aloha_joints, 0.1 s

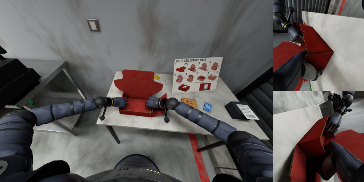R joints 37 40 -64 100 53 -36 -46, 529 -79 28, 53 2 -85, 4 100 5, 0, tips 13 34 108, 20 48 107, 6 46 60, -10 43 56, -22 42 51. L joints 51 52 -84 102 50 -21 -46, 533 147 27, 66 2 -75, 5 100 7, 6, tips 18 -39 123, 21 -60 124, 4 -61 123, -12 -60 121, -27 -64 110. Torso joints 738. Base. Camera 122 5 648, 66 4 -75, 6 -100 0
[0.883, 0.901, -1.473, 1.780, 0.875, -0.370, -0.810, 0.07, 0.018, -0.039, 0.123, 0.021, -0.060, 0.124, 0.004, -0.061, 0.123, -0.012, -0.060, 0.121, -0.027, -0.064, 0.110, 0.651, 0.694, -1.114, 1.741, 0.920, -0.627, -0.811, 0.00, 0.013, 0.034, 0.108, 0.020, 0.048, 0.107, 0.006, 0.046, 0.060, -0.010, 0.043, 0.056, -0.022, 0.042, 0.051, 0.738, 0.000, 0.000, 0.000]

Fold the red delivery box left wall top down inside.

[0.814, 0.869, -1.439, 1.730, 0.753, -0.330, -0.803, 0.00, 0.017, -0.051, 0.119, 0.020, -0.060, 0.124, 0.004, -0.062, 0.124, -0.012, -0.061, 0.121, -0.027, -0.064, 0.110, 0.656, 0.686, -1.124, 1.715, 0.944, -0.616, -0.834, 0.00, 0.017, 0.045, 0.103, 0.020, 0.045, 0.105, 0.006, 0.045, 0.063, -0.010, 0.043, 0.056, -0.022, 0.042, 0.051, 0.737, 0.000, 0.000, -0.001]
